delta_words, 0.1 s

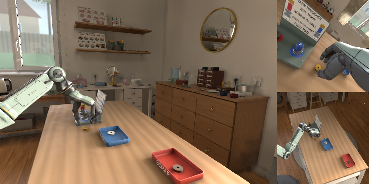R -257 294 787, 0 100 0, 92 0 39, 40, tips 19 26 149, 31 86 150, 8 85 150, -13 48 79. Base. Camera 345, 0 18 98, 100 -2 0

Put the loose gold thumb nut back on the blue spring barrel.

R right 2 down 7 near 3 tipaway 0 open 1t500500500i500500500m500500500r500500500 B500500500
